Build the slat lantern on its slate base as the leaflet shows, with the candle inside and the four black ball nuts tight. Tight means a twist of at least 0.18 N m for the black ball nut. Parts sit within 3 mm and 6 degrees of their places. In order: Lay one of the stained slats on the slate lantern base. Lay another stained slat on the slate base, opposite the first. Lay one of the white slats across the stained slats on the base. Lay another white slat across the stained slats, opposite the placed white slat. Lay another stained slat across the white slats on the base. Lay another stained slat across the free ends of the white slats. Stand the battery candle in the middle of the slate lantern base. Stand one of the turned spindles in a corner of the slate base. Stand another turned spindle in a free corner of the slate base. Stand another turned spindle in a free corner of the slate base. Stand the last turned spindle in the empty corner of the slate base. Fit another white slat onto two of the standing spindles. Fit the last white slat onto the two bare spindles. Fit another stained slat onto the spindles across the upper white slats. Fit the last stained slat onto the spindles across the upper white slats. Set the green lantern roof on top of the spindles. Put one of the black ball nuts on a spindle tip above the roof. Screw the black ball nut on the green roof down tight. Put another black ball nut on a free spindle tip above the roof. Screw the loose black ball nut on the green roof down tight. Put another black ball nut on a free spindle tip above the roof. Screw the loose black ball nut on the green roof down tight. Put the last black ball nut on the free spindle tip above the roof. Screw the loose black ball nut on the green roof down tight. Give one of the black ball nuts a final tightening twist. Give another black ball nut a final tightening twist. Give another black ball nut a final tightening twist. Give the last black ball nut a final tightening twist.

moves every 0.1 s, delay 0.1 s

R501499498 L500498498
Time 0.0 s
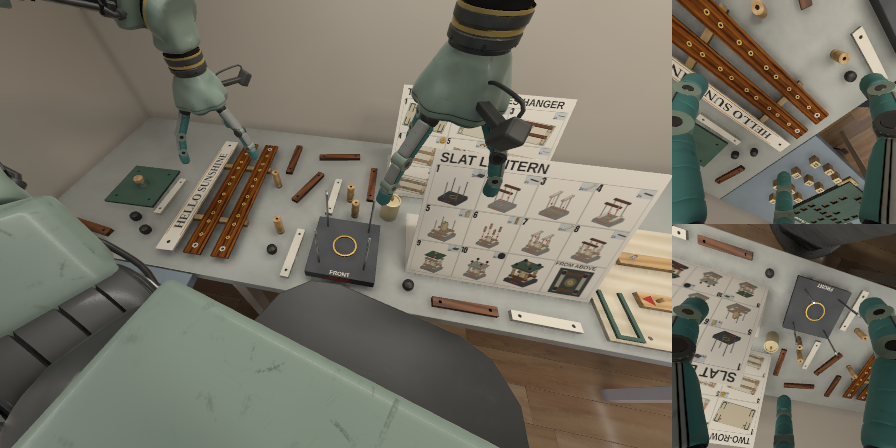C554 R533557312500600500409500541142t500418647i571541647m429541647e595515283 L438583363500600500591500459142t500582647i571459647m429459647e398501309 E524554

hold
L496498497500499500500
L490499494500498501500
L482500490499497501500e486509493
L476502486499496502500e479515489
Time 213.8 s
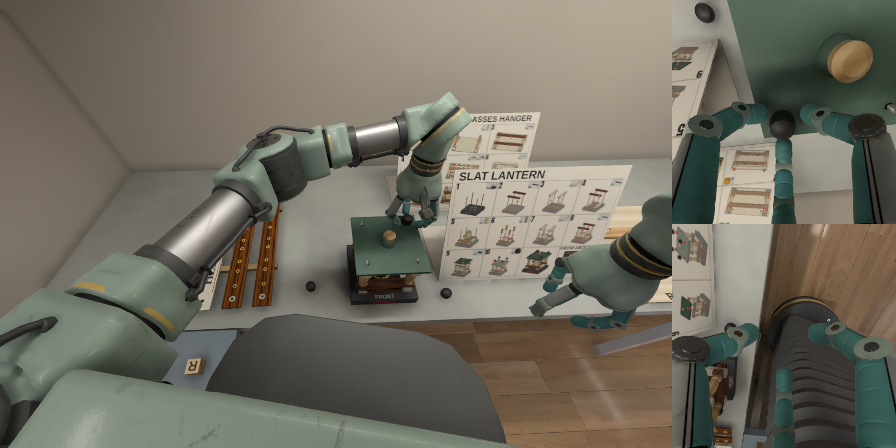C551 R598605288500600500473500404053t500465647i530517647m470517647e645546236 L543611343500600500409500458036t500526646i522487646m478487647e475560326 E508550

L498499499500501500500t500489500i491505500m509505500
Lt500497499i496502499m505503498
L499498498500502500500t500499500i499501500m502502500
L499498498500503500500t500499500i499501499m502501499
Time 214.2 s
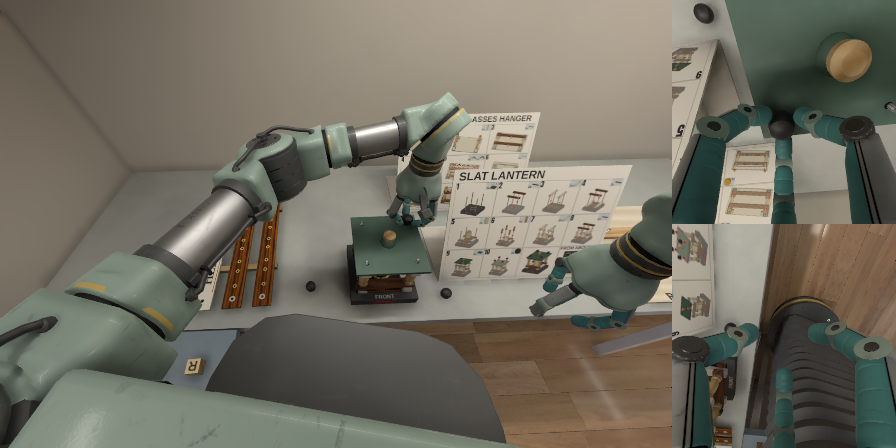C551 R598605288500600500473500404053t500465647i530517647m470517647e645546236 L543611343500600500409500459027t500521646i519489646m482490646e475560326 E508550

L499498498500511500500t500494499i492505497m508505497
L499499499500522500500t500489496i487508494m514508493
L498499499500540500500t500489495i484509492m517509491
L498498499500556500500t500493497i490506495m513505494
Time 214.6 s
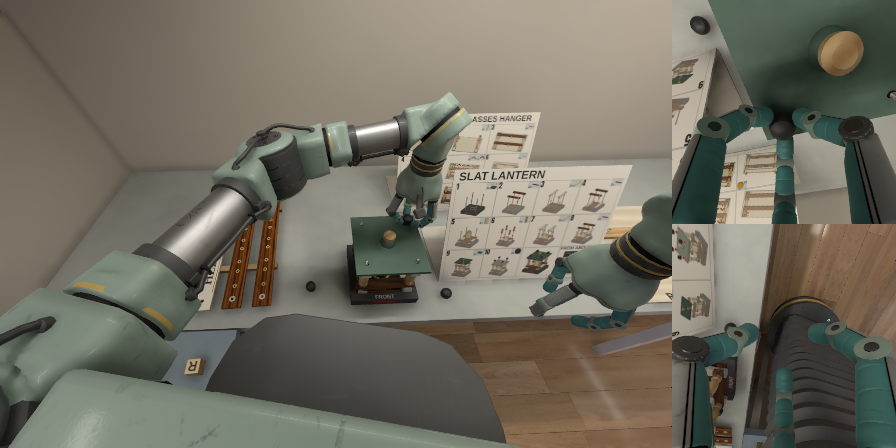C551 R598605288500600499473500404053t500465647i530517647m470517647e645546236 L543611343500600500402500482022t500517645i517490646m483492646e475559326 E508550

L498498498500567500500i491506496
L498498498500571500500i490507495m513505494e500490500
Re500501501 L498498498500571500500t500492496i489507494m515506493
L498498498499571500500t500491496i487508493m517507492
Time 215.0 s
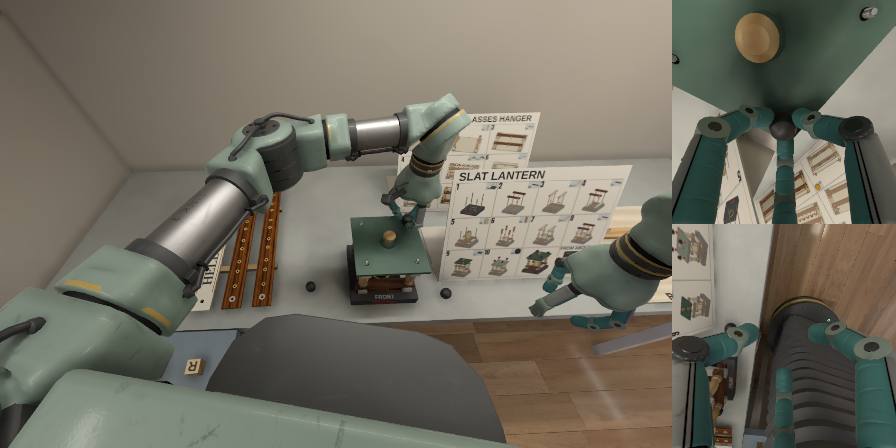C551 R598606288500600499473500404053t500465647i530517647m470517647e645546236 L543612343500600500420500559022t500517646i516490646m482492646e474555326 E508550

L498499498500571500500
L498498498500572500500t500490496m518506492
L498498497500572500500
L498498497500571500500
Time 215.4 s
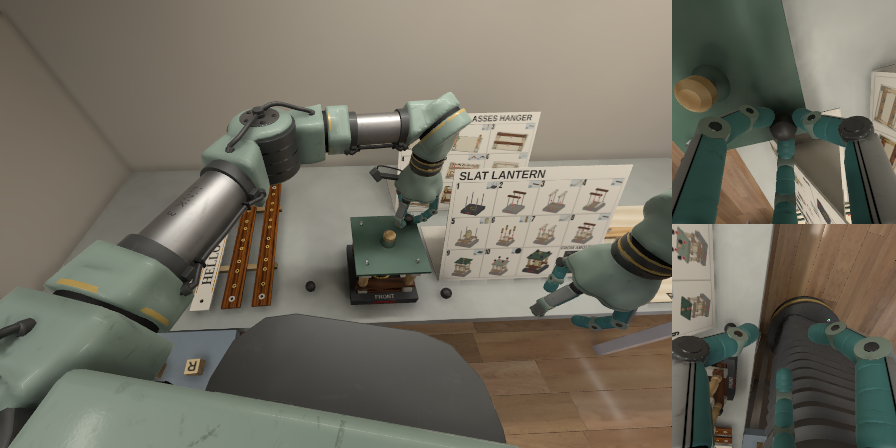C551 R597605288500600500473500404053t500465647i530517647m470517647e645545236 L543611343500600500493500600021t500518646i516491645m482492646e474550326 E508550

L497498497500571500500
L497498497500571500500
L497498498500572501500
L497498498500572501500
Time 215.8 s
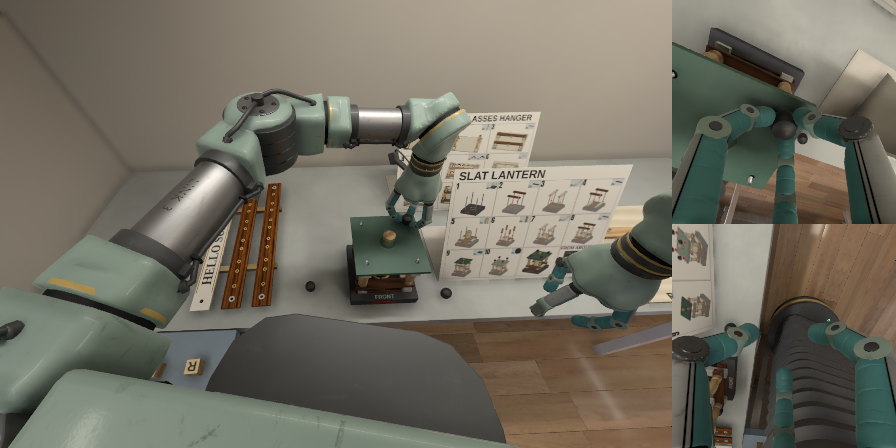C551 R597605288500600499473499404053t500465647i530517647m470517647e644545236 L544611343500600501571499571021t500518646i517492645m483493646e474545326 E508550

L497498498500571501500
L497499498499571500500
L497499498499571500500
L497499498500572500500
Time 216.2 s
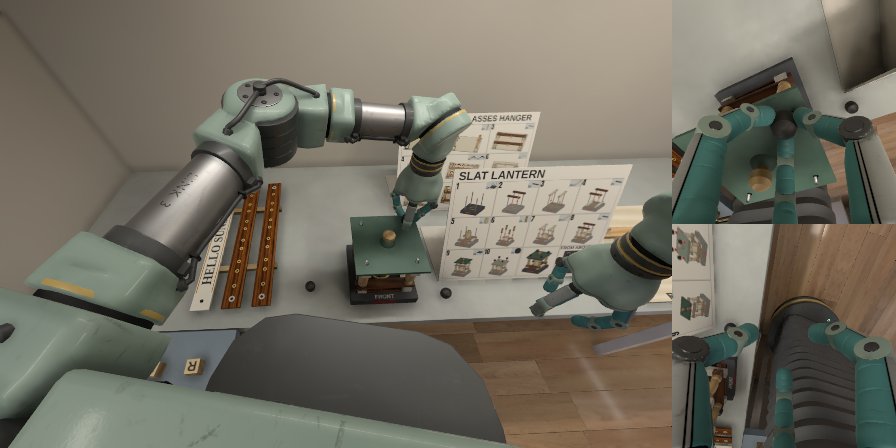C551 R597605288500600500474500404053t500465647i530517647m470517647e644545236 L544611343500600500600500493021t500518646i517492646m484492646e475541326 E508550

L497498498500572500500e504498499
L497498499500572500500t500488494m515505492
L497499499500571500500
L497499499500571500500
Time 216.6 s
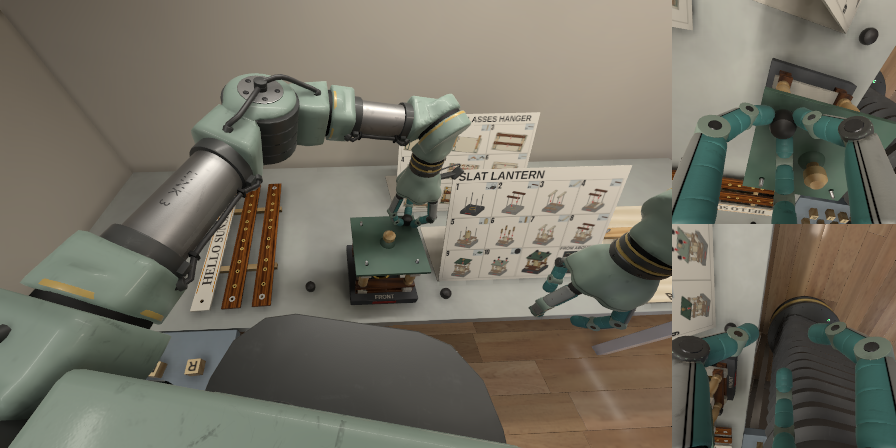C551 R597605288500600499473500404053t500465647i530517647m470517647e645546236 L544611343500600500559500419021t500518646i518492646m484491646e475540325 E508550

L497498499501571500500t500489495i484506493m515506493
L497498499500570500500
L498498499500564500500
L498498499500554500500
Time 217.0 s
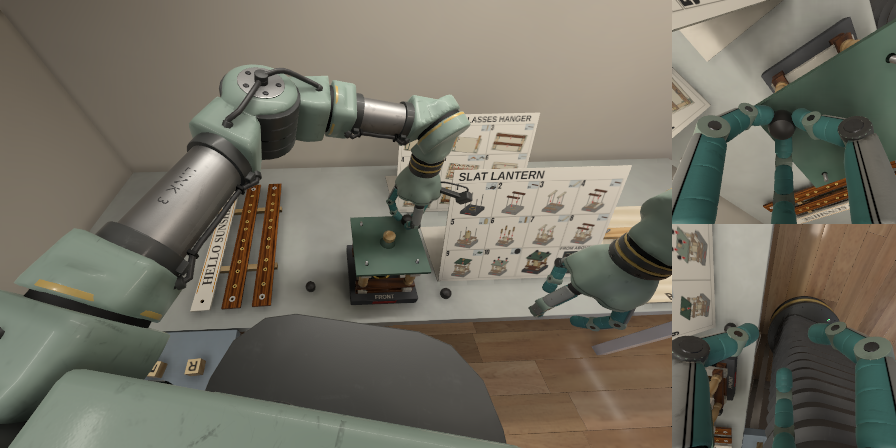C551 R597605288500600499473499404053t500465647i530517647m470517647e645546236 L543611343500600500480500402021t500517645i518491646m484491646e476538325 E508550

L498499499500535500500
Lt500492497i486506494m513507494
L498498499500505500500t500494498i488505495m511505495
hold
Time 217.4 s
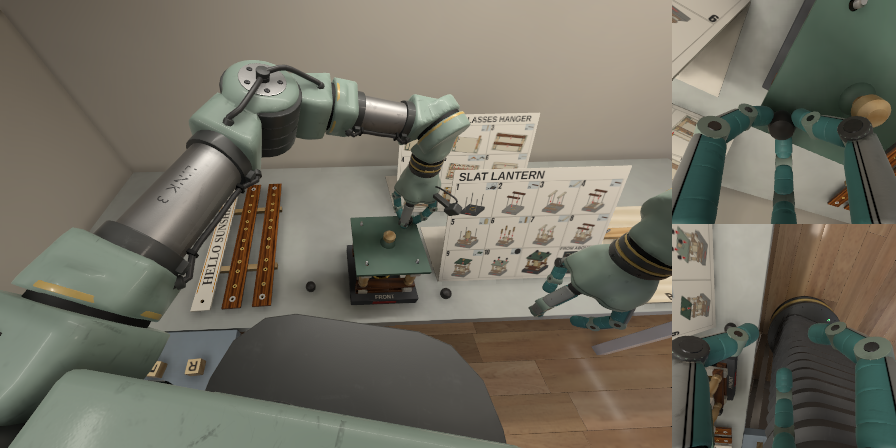C551 R598605288500600500473500404053t500465647i530517647m470517647e645546236 L543611343500600500451500413022t500517646i518490646m484491647e476537325 E508550

Lt500494497
L498499499t500495498i491504496m509504496
L498499499500496500500t500498499i497501499m503501499
L498499499500488500500t500501500i501500500m499500500
L498499499500468500500t500502500i502499500m498499500
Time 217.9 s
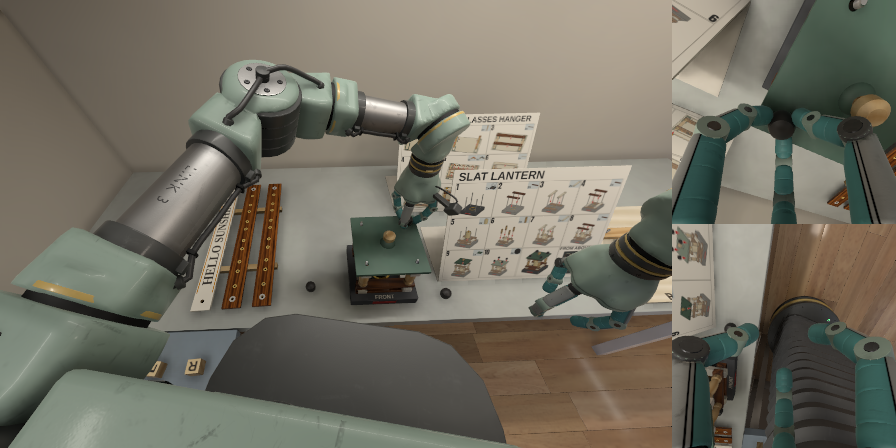C551 R598605288500600500473500404053t500465647i530517647m470517647e645546236 L543611343500600500455500410023t500518646i519490646m483490647e476537325 E508550

L498499499501448500500t500504500i502498500m497499500
L498499499501434500500t500504500i503497500m496498500
L499499498500429500500t500506500i504497500m495497500e501511501
L499499498500427500500i503498500
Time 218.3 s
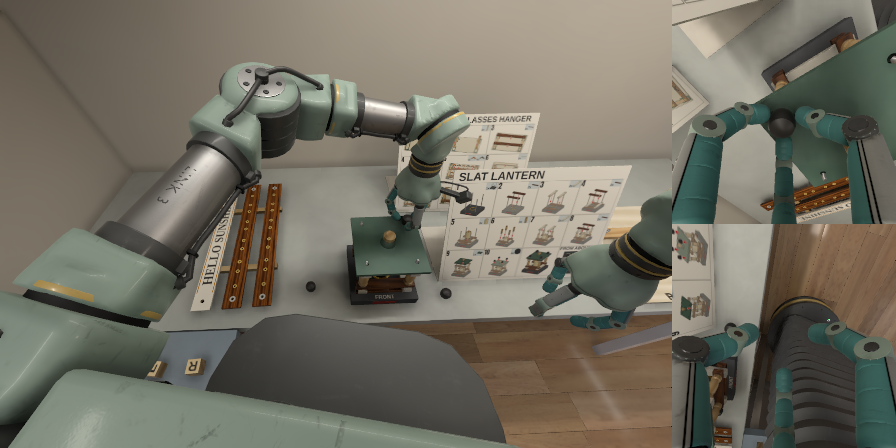C551 R598605288500600499474500404053t500465647i530517647m470517647e645546236 L543611343500600500523500403032t500522646i522487647m479488647e476538325 E508550

L499498498500427500500i500499500m498499500
L499498499500427500500i499500500
L499498499500427500500
L498499499500427500500
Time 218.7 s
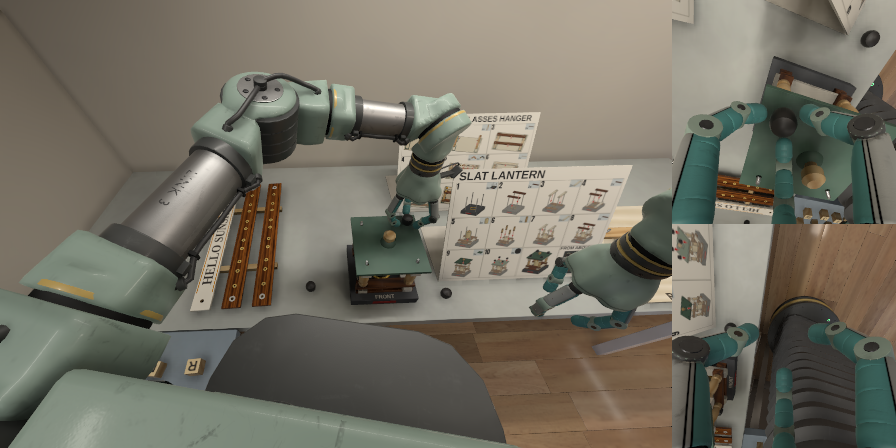C551 R598605288500600500474500404053t500465647i530517647m470517647e645546236 L543611343500600500584500446036t500525646i523486647m477487647e475540326 E508550

L499499499501427500500
L499499498501427500500
L499499498500427500500e502514501
Re500501501 L499498498500427500500
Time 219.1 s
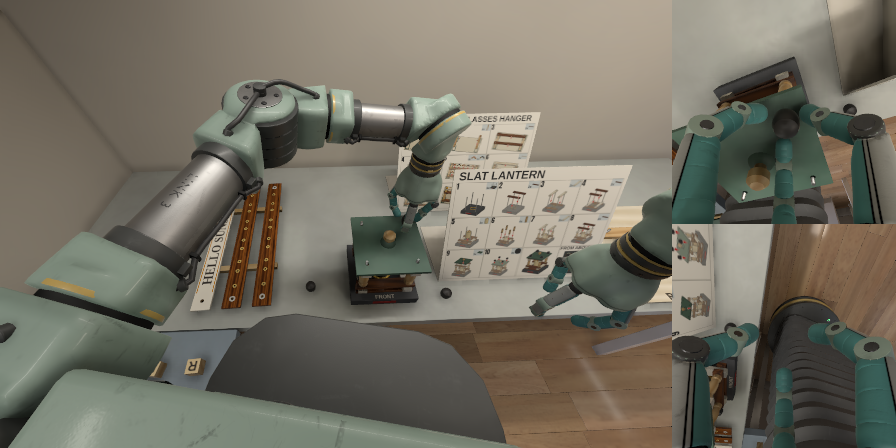C551 R598605288500600499473500404053t500465647i530517647m470517647e645546236 L543611343500600500591500541036t500525646i523487647m477487647e475544326 E508550

L498498499500427500500
L498500499501427500500
L498498499501427500500
L499498499500427500500
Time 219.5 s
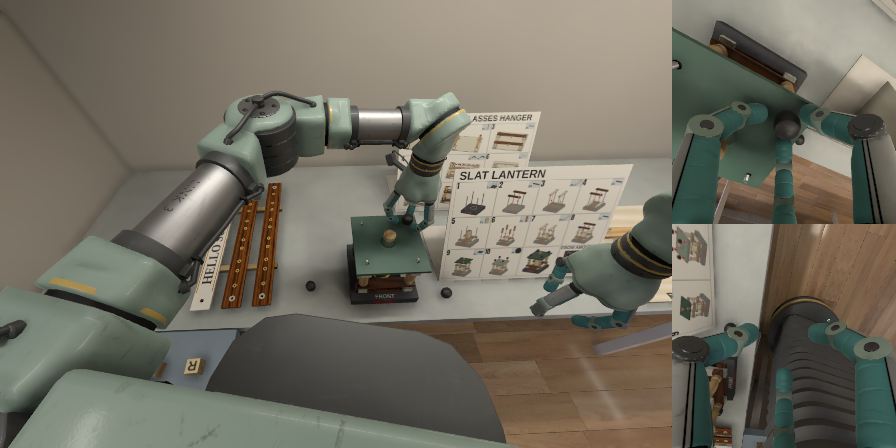C551 R598605288500600499473499404053t500465647i530517647m470517647e645545236 L543610342500600500527500596036t500525646i523487647m477487647e474548326 E508550

L499499499500427500500
L499499499500428500500
L499499499500428500500
L498499499500427500500
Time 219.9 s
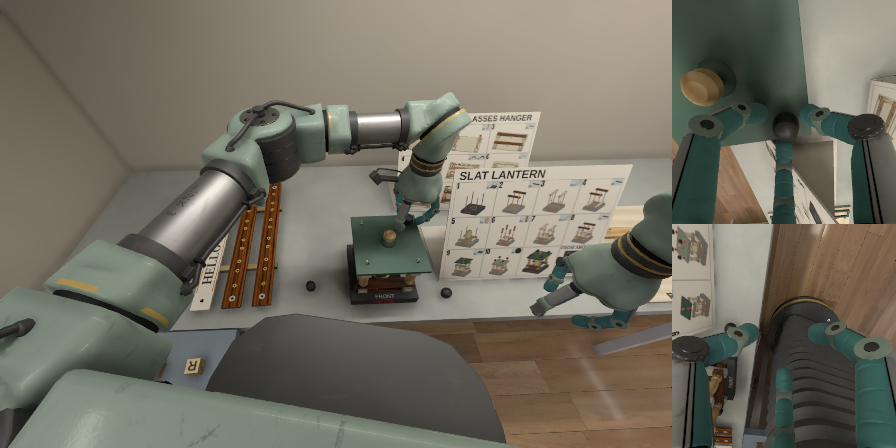C551 R598605288500600500473500404053t500465647i530517647m470517647e645545236 L543610343500600500444500583036t500525646i523487647m477487647e474552326 E508550

L499499499500427500500
L498499498500427500500e504517498
L499498499500429500500
L499499499500435500500
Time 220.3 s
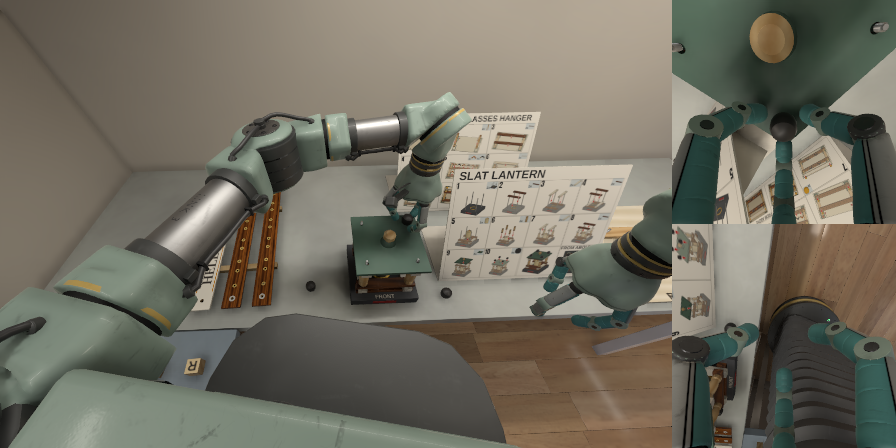C551 R598605288500600500473500404053t500465647i530517647m470517647e645545236 L543611343500600500400500509036t500525646i523487647m477487647e475557326 E508550

L499499499501445500500
L498499499501464500500
hold
hold
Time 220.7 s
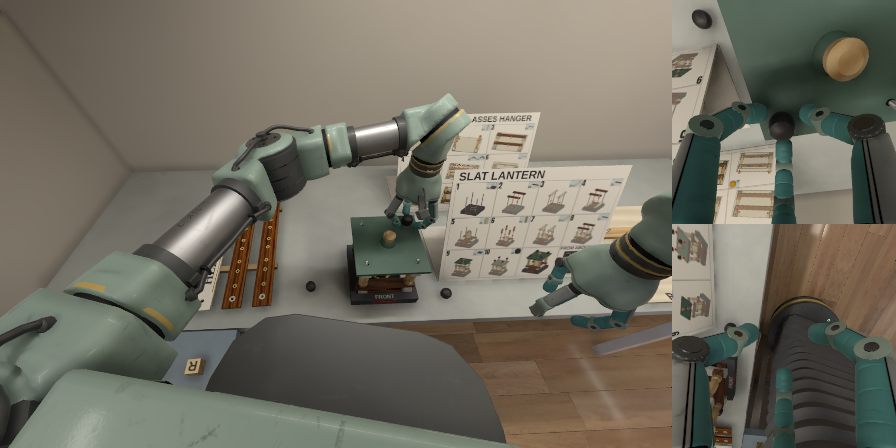C551 R598605288500600499474500404053t500465647i530517647m470517647e645546236 L543611343500600500408500460036t500525646i523487647m477487647e475560326 E508550

hold
hold
Lt500493501i493504500m505503500
L499498499500501500500t500490501i491506500
L499498499500502500500t500495500i496503500m505503500
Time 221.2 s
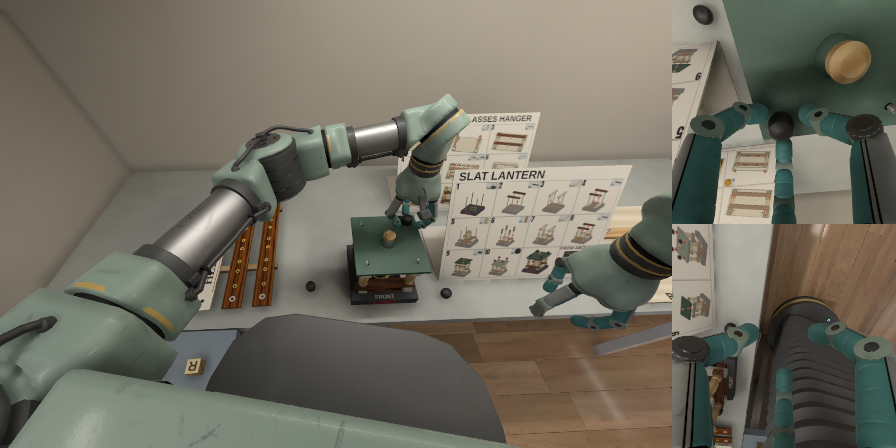C551 R598605288500600500473500404053t500465647i530517647m470517647e645546236 L543611343500600500409500460027t500520647i519489647m480489647e475560326 E508550

L499499498500503500500t500495500m505503500
L499499499500511500500t500497498i495503498m504502498
L498499499500522500500t500492497i489506495m509505495
L499499499500540500500t500491496i487507494m512507494
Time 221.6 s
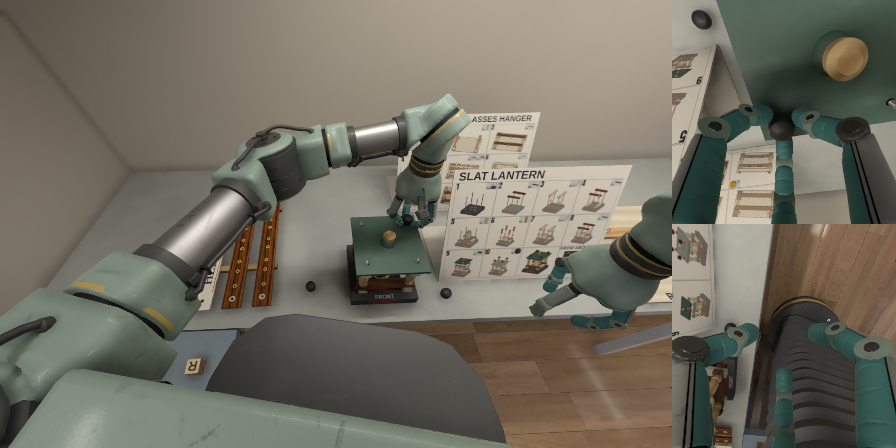C551 R598605288500600499473500404053t500465647i530517647m470517647e645546236 L543611343500600500404500471023t500517646i517490647m482490647e475559326 E508550

L499498498500556500500m512505494
L499498498500567500500
L499498498500571500500i490507495e500488500
L499498498500571500500i490508494m514504494
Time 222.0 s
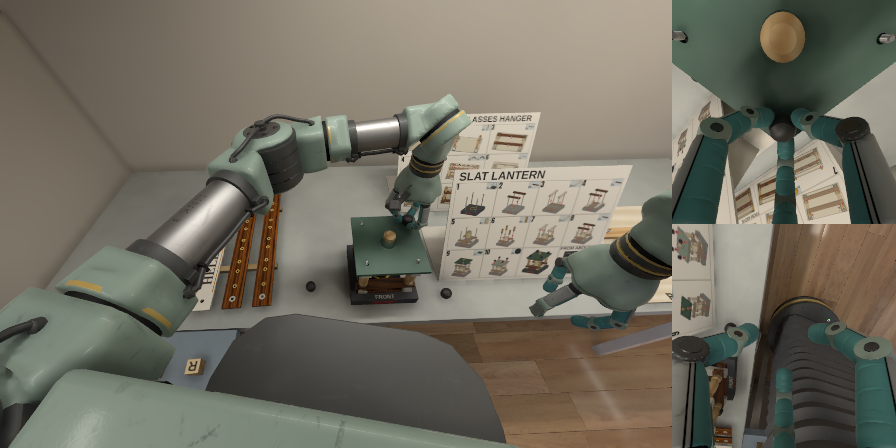C551 R598605288500600499474499404053t500465647i530517647m470517647e645546236 L543611343500600500409499542021t500516646i516490646m481492647e475555326 E508550

L499498498499571500500t500490495i489509493m516505493
L499498497499572500500t500489495i487510493m517505492
L499498497499572500500i487510493m518505492
L498498496500572500500t500488495
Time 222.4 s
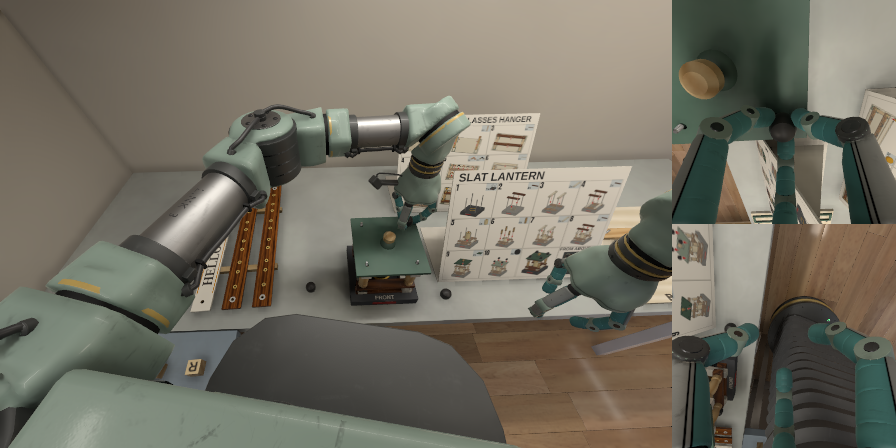C551 R598606288500600499473499404053t500465647i530517647m470517647e645546236 L543612343500600500472500596021t500517646i516491646m481492646e474551326 E508550

L498498496500571500500t500488494
L498498496500571500500e502494499
L497498496499572500500e503494499
L497498496499572500500
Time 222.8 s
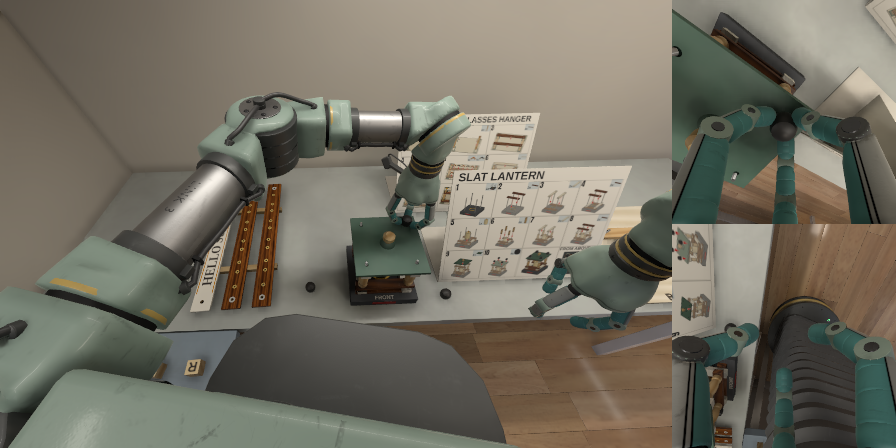C551 R597605287500600499473499404053t500465647i530517647m470517647e644546236 L543611343500600501555499584021t500517647i516492646m482492646e474547326 E508550

L497498497499572500500i486507493m516503493
L497498497500571500500
L496498497500571500500
L496498497500571500500
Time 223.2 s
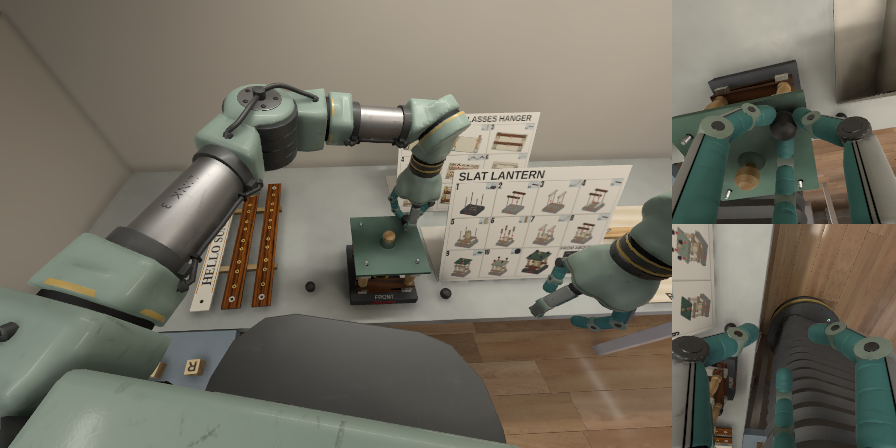C551 R597605288500600500474500404053t500465647i530517647m470517647e644545236 L544611343500600501599499513021t500518647i517493647m483492646e474543326 E508550

L496498497500571501500
L496498498500571501500i484506492m514505494
L496498498500572501500
L496498498500572500500
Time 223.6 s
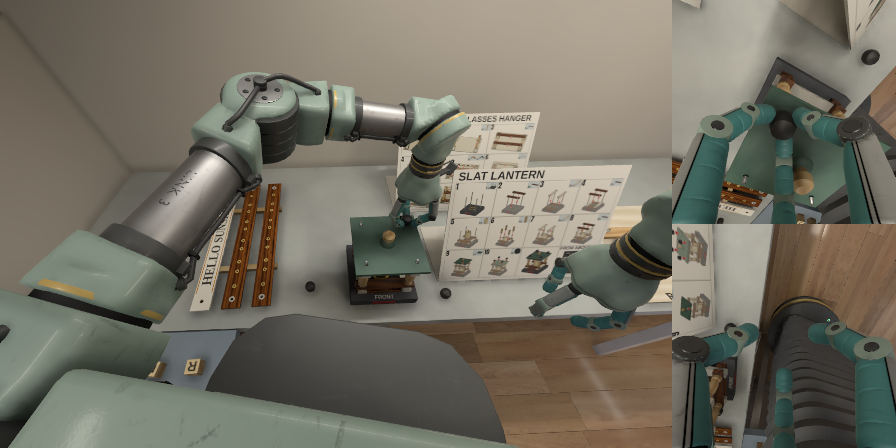C551 R597605288500600500473500404053t500465647i530517647m470517647e644545236 L543611343500600500575500433021t500517646i518493647m484491646e475540325 E508550

L496498499500571500500e505498499
L496498499500571500500e504499499
L497498499500570501500i482507491m513507493e505499498
L497498499500564501500
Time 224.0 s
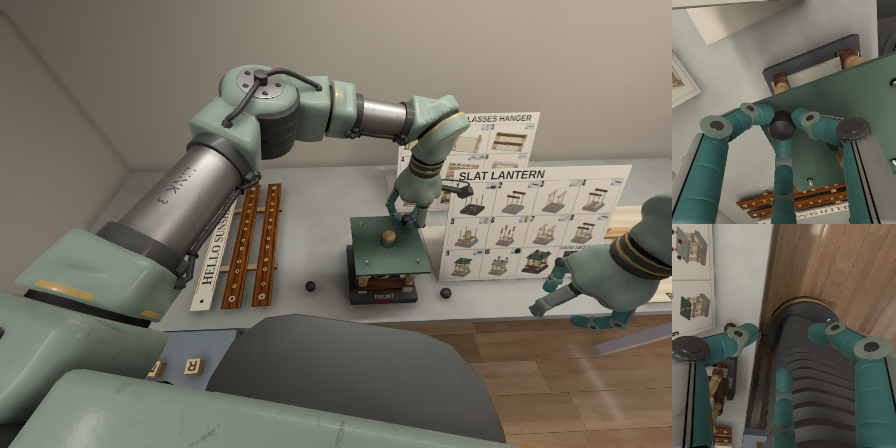C551 R597605288500600499474499404053t500465647i530517647m470517647e644545236 L543611342500600500498500400021t500516646i518491647m484490646e475538325 E508550

L497498499500554500500
L497498500500535500500
hold
hold
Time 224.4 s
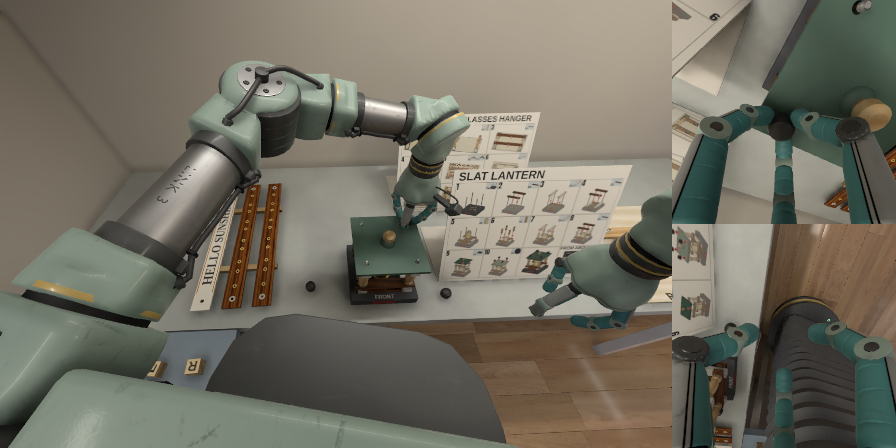C551 R597605288500600500474500404053t500465647i530517647m470517647e645546236 L543611342500600500451500413021t500516646i517491647m483490647e476537325 E508550

hold
hold
L498498499500495500500t500494497i491504496m507504496
L499497499500487500500t500499500i499500500m501500500
L499497499500467500500t500502500i501499500m499499500
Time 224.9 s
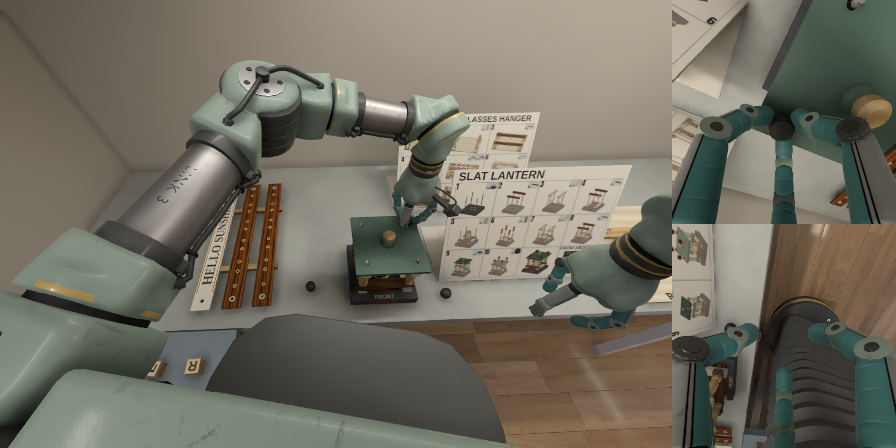C551 R597605288500600500473500404053t500465647i530517647m470517647e645546236 L543611342500600500452500412022t500516646i517490647m483490647e476537325 E508550

L499497499500447500500t500503500i502498500m498499500
L498498499500433500500t500504499i503498499m497499499
L498499498500429500500t500507500i505497500m495498500
L498499498500428500500i504497499m496498500
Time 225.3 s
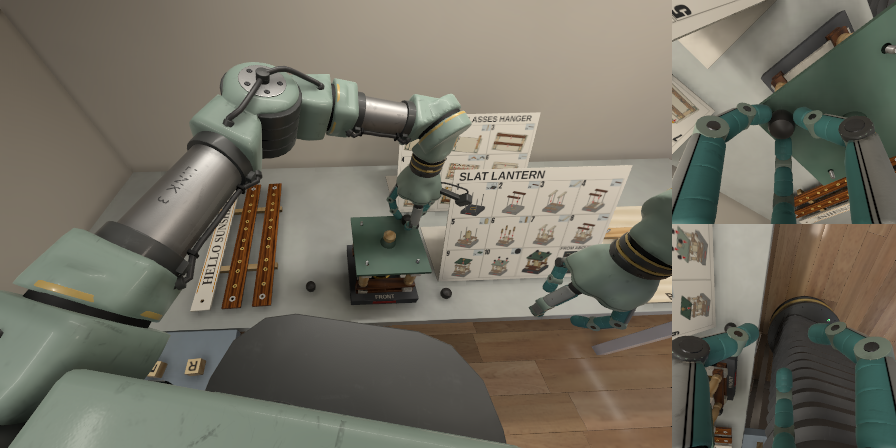C551 R598605288500600500474500404053t500465647i530517647m470517647e645546236 L544611343500600500512500401028t500520646i521489647m481488646e476538325 E508550

L499499498500427500500i502498500
L499499499500427500500e501512501
L499499499500427500500i499500500
L499499499500427500500
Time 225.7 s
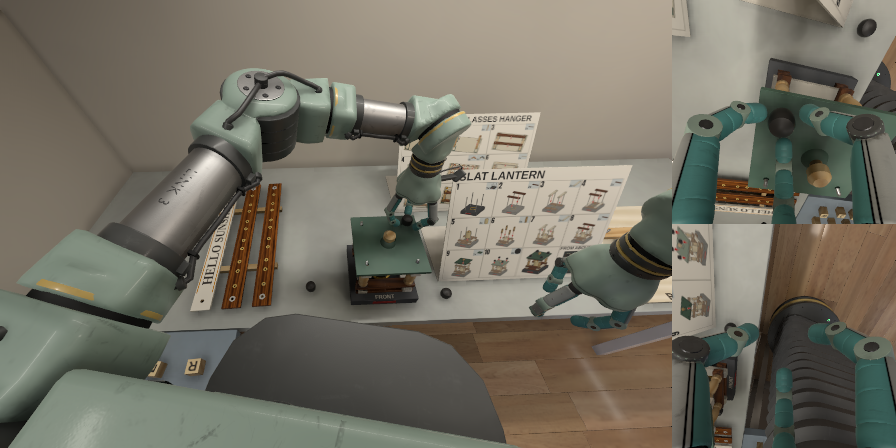C551 R598605288500600500473500404053t500465647i530517647m470517647e645546236 L544611342500600500584500445037t500525647i523486647m477487647e475541326 E508550

L499498499500427500500
L499498499500427500500
L498499499500427500500
L498499498500427500500
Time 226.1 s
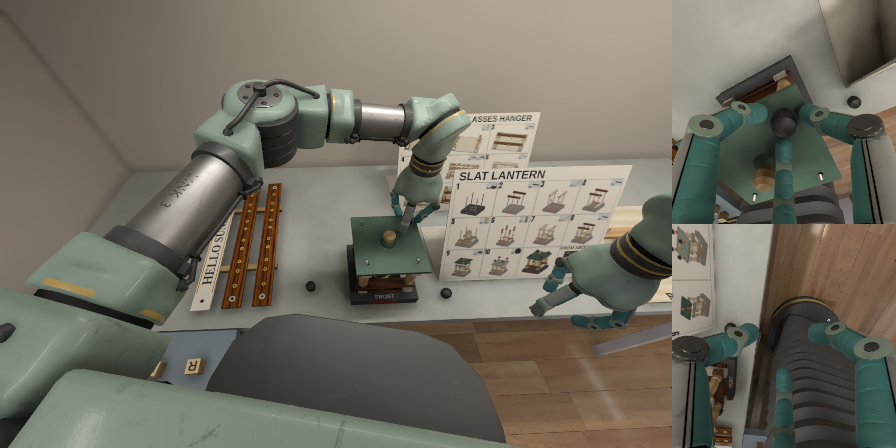C551 R598605288500600500473500404053t500465647i530517647m470517647e645545236 L544611342500600500595500530036t500525647i523487647m477487647e475543326 E508550

L498499499500427501500e503514500
L499498499500427500500
L499499499500427500500
L499499499501427500500
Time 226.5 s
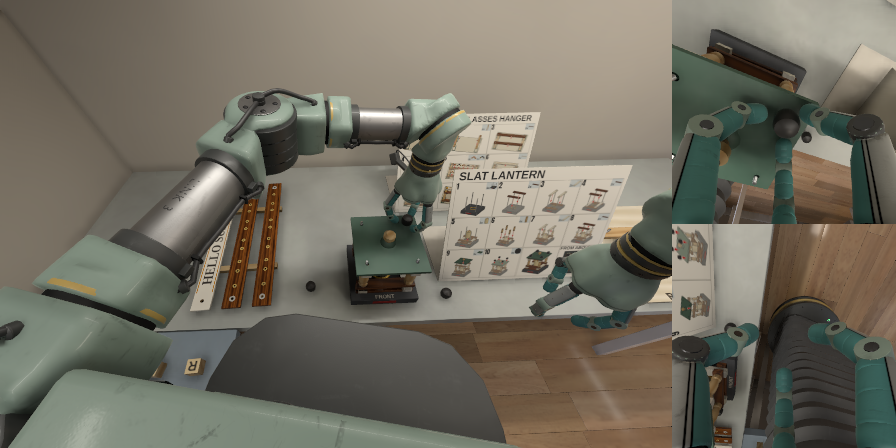C551 R598605288500600500473500404053t500465647i530517647m470517647e645545236 L544611343500600500538500592036t500525647i523487647m477487647e474548326 E508550

L498499498500427500500
L499498499500427500500
L498499499500427500500
L499499499500427500500
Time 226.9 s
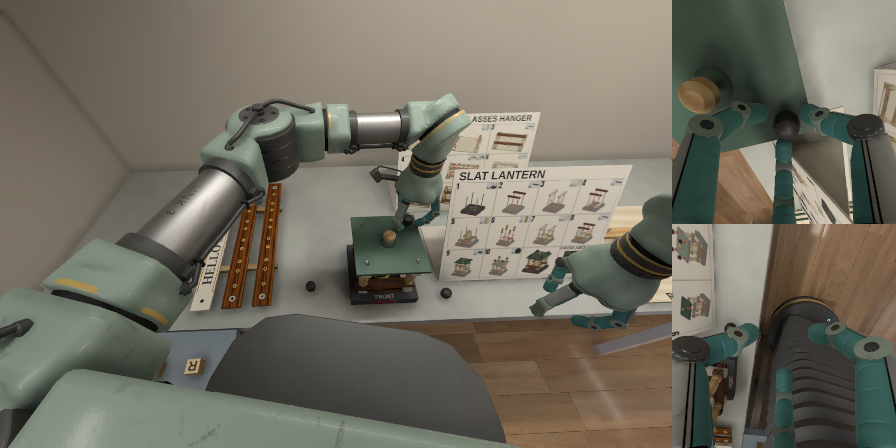C551 R598605288500600500473500404053t500465647i530517647m470517647e645545236 L544611342500600500453500588036t500525647i523487647m477487647e474551326 E508550

L499499499500427500500e504516498
L499499499500427500500
L499498499500428500500
L498499498500435500500
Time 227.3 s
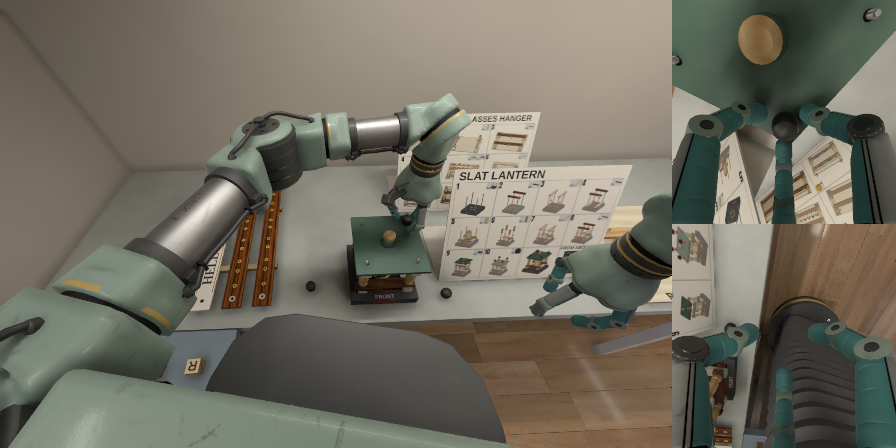C551 R598605288500600500473500404053t500465647i530517647m470517647e645545236 L544611342500600500402500520036t500525647i523487647m477487647e475557326 E508550

L499499499500445500500
L499499499500465500500
L499498499500483500500
L499498498500495500500
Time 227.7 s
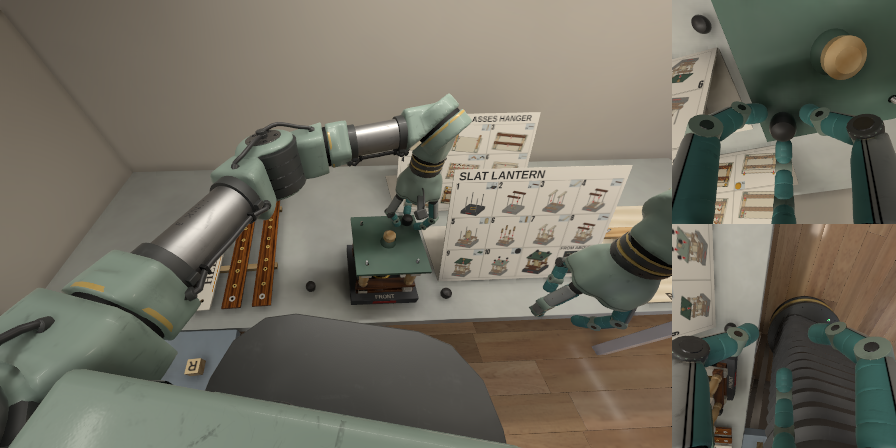C551 R598605288500600500473500404053t500465647i530517647m470517647e645545236 L544611343500600500407500464036t500525647i523487647m477487647e475559326 E508550

hold
hold
L498499499t500496500i497502500m504502500
L498499499500501500500t500492500i493504500m507504500
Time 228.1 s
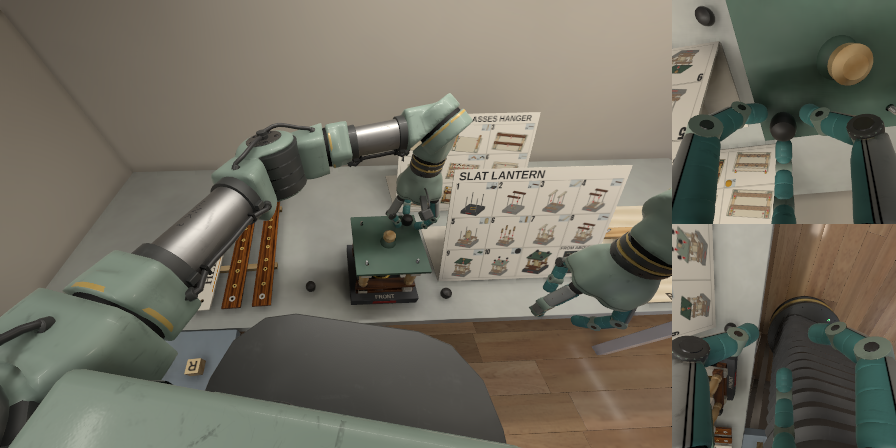C551 R598605288500600500473500404053t500465647i530517647m470517647e645545236 L544611342500600500409500459035t500525647i522487647m478487647e475559326 E508550

L498499499500502500500t500495498i493504497m507504497
L499499499500504500500t500498500i498501500m502502500
L499498499500511500500t500496500i496502500m500500499
L499498498500521500500t500494498i493505497m509505496
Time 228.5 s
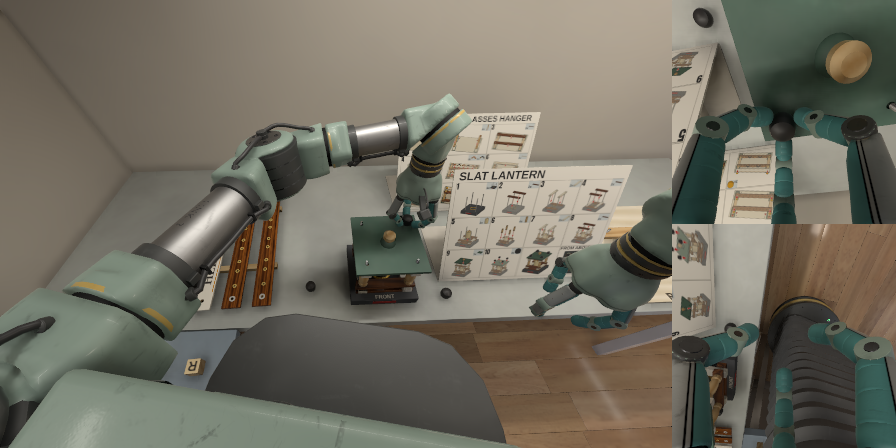C551 R598605288500600499473499404053t500465647i530517647m470517647e645545236 L544611342500600500407500462026t500520646i518490646m481489646e475559326 E508550

L498498498500539500500t500487494i483510491m519510490
L498498499500555499500t500487493i483510490m520511489
L499498499500566499500t500489494i485509491m519510490e502489501
L499498499500570499500m520510490
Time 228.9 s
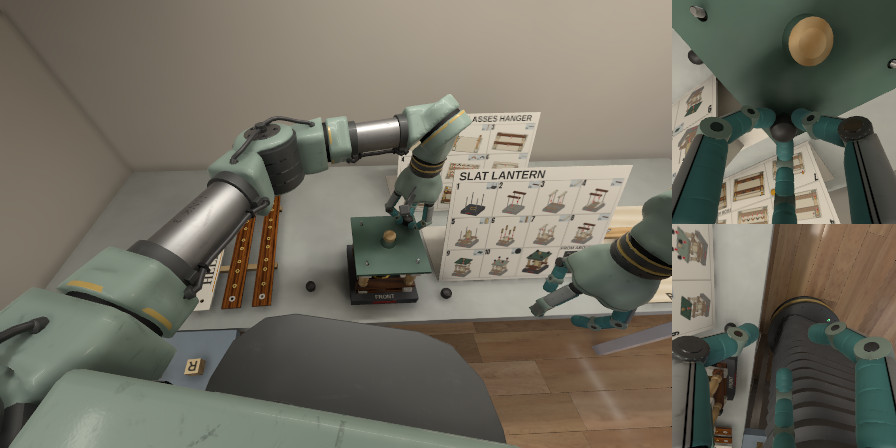C551 R598605288500600499474499404053t500465647i530517647m470517647e645545236 L543611342500600500401500510021t500517645i515491645m481491646e475557326 E508550

L499498498500571500500t500487493i484509490m521510489
L499497498500571500500t500485492i482510489m523510487
L499497498500570500500t500483491i480511487m526511485
L499497497500570500500t500482491i479511487
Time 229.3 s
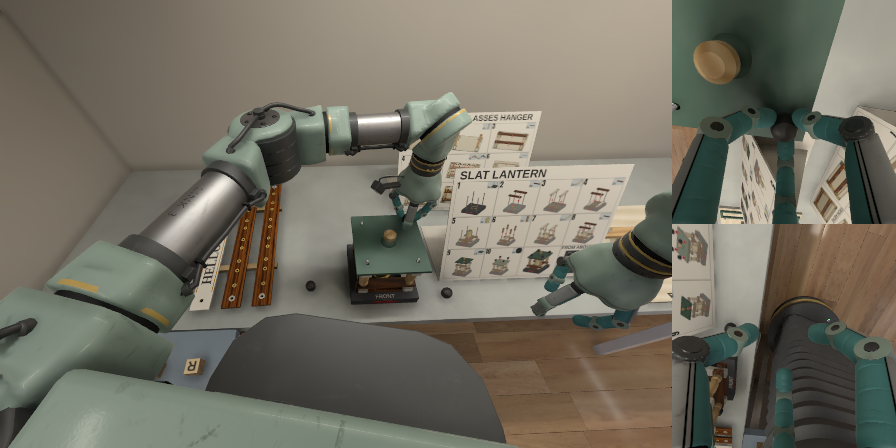C551 R598604288500600499473499404053t500465647i530517647m470517647e645545236 L543611343500600500451500587021t500517645i515492645m482492646e475550326 E508550

L499497497500571500500
L499497496500571500500
L499497496500571500500e504493499
L499497496500571500500
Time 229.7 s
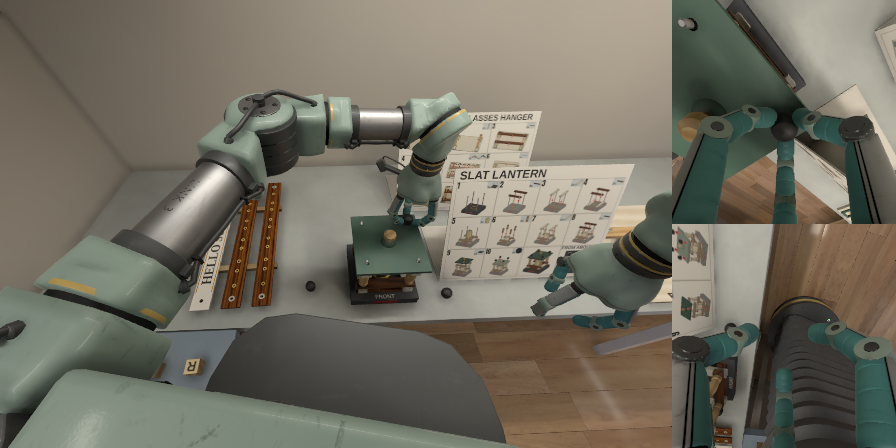C551 R598604287500600499473499404053t500465647i530517647m470517647e645545235 L543611343500600501533500595020t500518646i515493645m482492646e475546326 E508550

L499498496499571500500
L498498496499571500500
L498498496499570500500
L498498495500570500500
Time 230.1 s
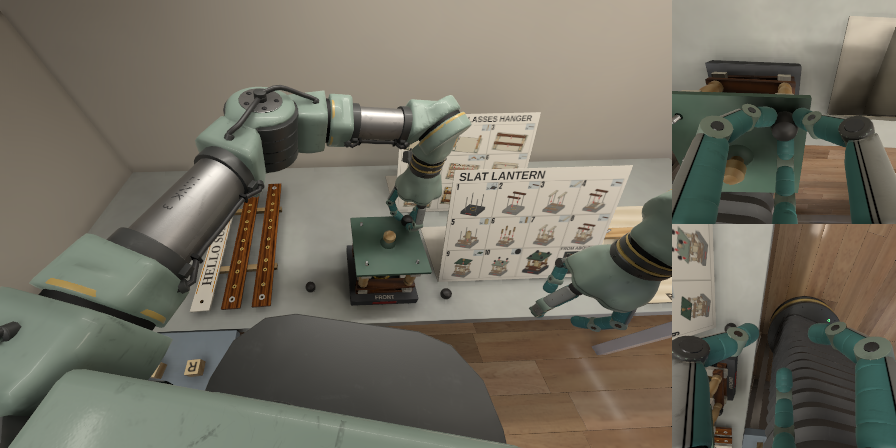C551 R597605287500600499474499404053t500465647i530517647m470517647e645546236 L544612343500600500593500538020t500518646i516493645m483492645e475544325 E508550

L498498495500570500500
L497498496500570500500
L497498496499564500500t500482490i477509486m523511486
L497497496499555501500
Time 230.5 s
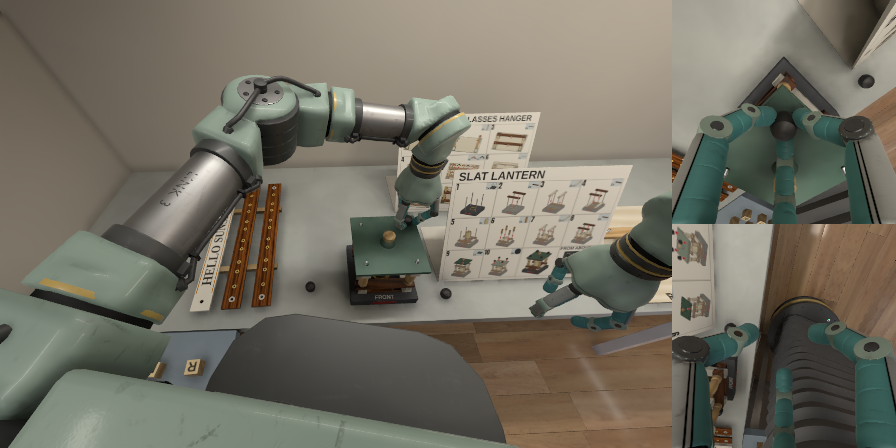C551 R597605287500600499473499404053t500465647i530517647m470517647e644545236 L544612343500600500591500458020t500518646i516492645m483492645e475540325 E508550

L497497496500544501500
L497497497500535500500
L496497497500530500500
L496497497500529500500i477513486
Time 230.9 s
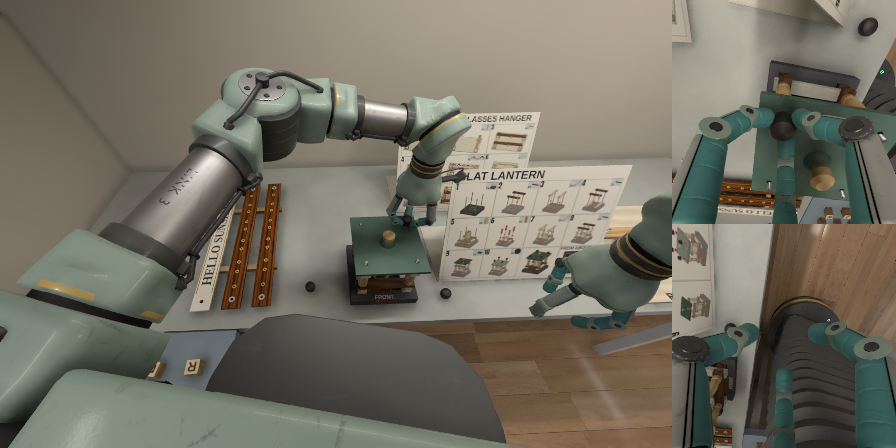C551 R597605287500600499473499404053t500465647i530517647m470517647e644545236 L544612342500600500561500421020t500517645i515490645m483493645e475539325 E508550

L496497497500528500500
L497497498500528500500t500483491m524509486
L497497498499528500500i479516485m525507486e503502499
L497498498500528501500
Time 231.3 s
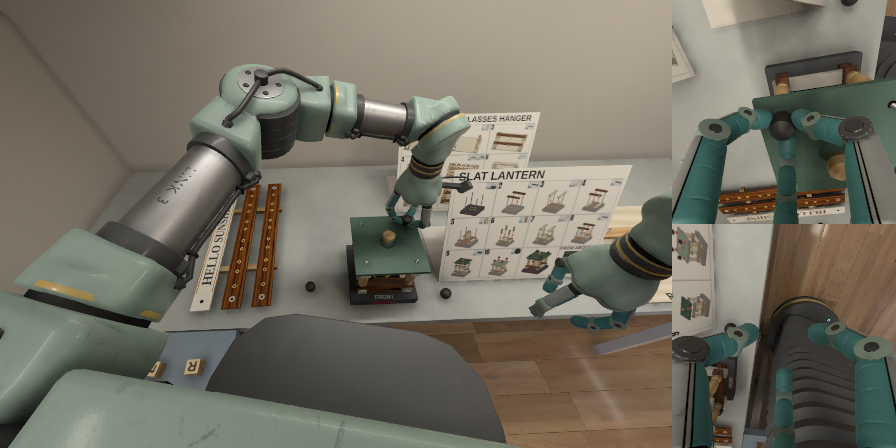C551 R597605288500600500473500404053t500465647i530517647m470517647e645545236 L544612342501600500531500405021t500516645i514486646m482495645e476538325 E508550

L497498498500528501500i480520485m526504487
L497498499500527501500
L497497499500522500500i481522485m526503487
L498498499500516500500
